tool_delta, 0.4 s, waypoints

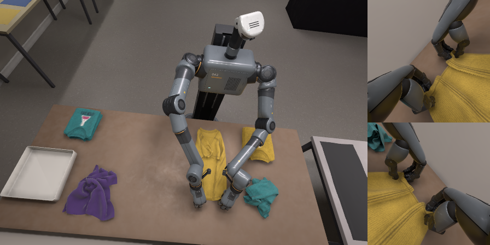R 166 1069 112, -1 100 4, 31 4 -95, 1, tips 18 43 119, 25 59 122, 6 62 123, -14 63 121. L 303 1068 105, 0 100 5, 44 -5 90, 15, tips 17 -33 122, 25 -63 124, 6 -66 124, -14 -63 121. Base. Camera 1085, 6 87 49, 100 -7 0

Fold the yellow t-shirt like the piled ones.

R499495501500500500499t501508498i499493499m500496499r500495500 L499504503500500500485t502478492i499513496m500508498r500503500 B500500500
